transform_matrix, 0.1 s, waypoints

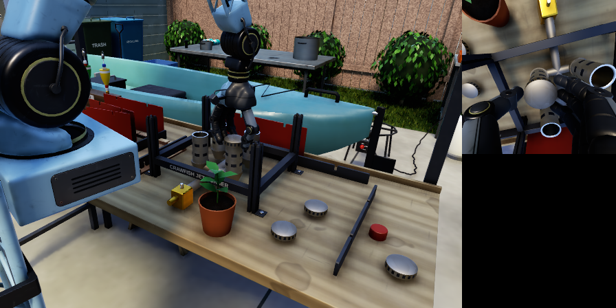R 573 21 167, 0 2 -100, 5 100 2, 65, tips 0 -42 175, 30 36 177, 0 46 179, -30 35 178. Base. Camera -96 -614 544, 65 63 -42, 71 -71 3
matrix: -0.999 0.050 0.002 0.573 0.050 0.999 0.022 0.021 -0.001 0.022 -1.000 0.167; gripper: 0.065; thumb: 0.000 -0.042 0.175; index: 0.030 0.036 0.177; middle: 0.000 0.046 0.179; ring: -0.030 0.035 0.178
base: 0.000 0.000 0.000

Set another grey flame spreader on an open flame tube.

matrix: -0.999 0.050 0.006 0.573 0.050 0.998 0.030 0.021 -0.004 0.031 -1.000 0.165; gripper: 0.075; thumb: 0.000 -0.048 0.175; index: 0.030 0.046 0.177; middle: 0.000 0.051 0.178; ring: -0.030 0.046 0.178
